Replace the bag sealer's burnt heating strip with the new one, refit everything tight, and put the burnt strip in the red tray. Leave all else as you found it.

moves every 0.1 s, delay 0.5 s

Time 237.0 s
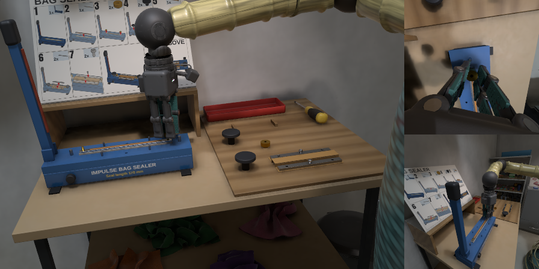C524 R476584456499600500474500403020e591514488

R501503499
hold
hold
R500501499500522500500e499501500
R500501499500543500500
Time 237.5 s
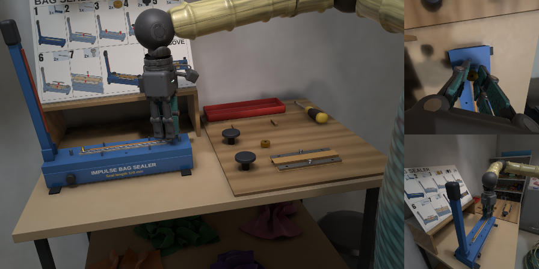C524 R476585456500600500474500403020e591514488

R500501499500550500500e499495499
R500501499500551500500
R500501499500551500500e500495499
R500501499501551500500
R500501499501551500500e501494499
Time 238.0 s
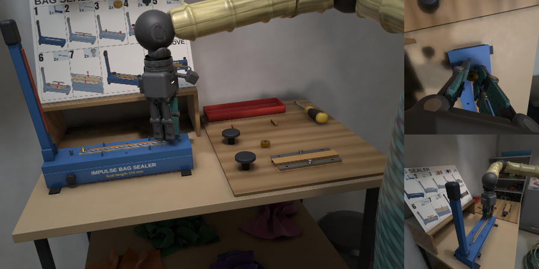C524 R476585456500600500461500408020e591515488

R500501499501550501500
R500501500500551501500e499493498
R500501500500550500500e500495499
R500501500500550500500
R500501499500551501500e499493498
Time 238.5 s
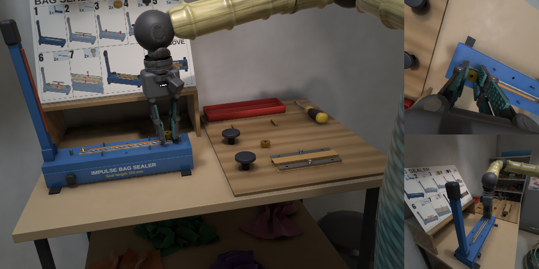C524 R476585456500600500402500479020e590511487

R500501499501550501500e499495498
R500501500500550500500
R500501500500550500500e499492498
R500501499501551500500
R500501500500551501500e499491497
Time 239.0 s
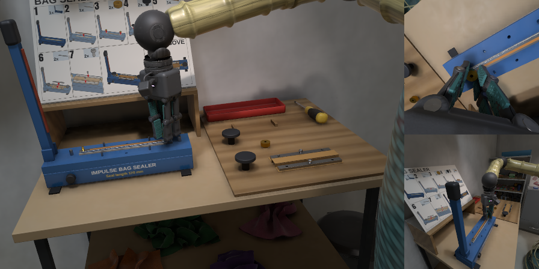C524 R476585456500600500427500569020e590506486

R500501499500550501500e500494498
R500501500501550500500e499492497
R500501500501550500500
R500501499501550500500e498490496
R500501500501550500500
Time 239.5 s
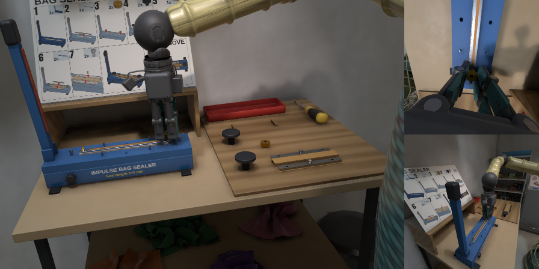C524 R476585456500600500516500599020e589502484

R500501500500551500500e498489496
R500501500500551500500e498490496
R500501500501551500500e497488495
R500501500501550500500
R500501500501550500500e497487494
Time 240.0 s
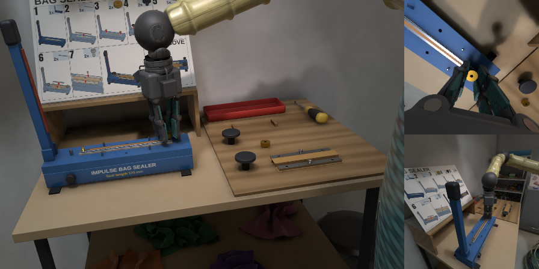C524 R476585456500600500590500543020e589497482

R500501500501547501500
R500501500500528501500
R500501500500509500500
hold
hold
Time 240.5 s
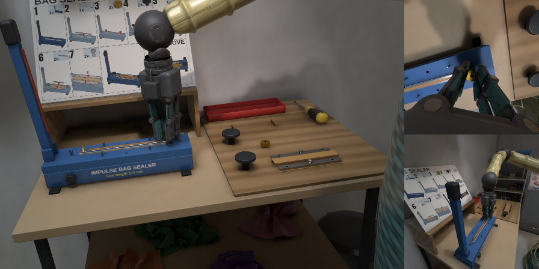C524 R476585456500600500586500450020e587489479

R500501499500477500513e502508504
R499501499500455500500e503515507
R499500500500448500500e503515507
R500499501500448500500e503513506
R500500500500447500500e503516507
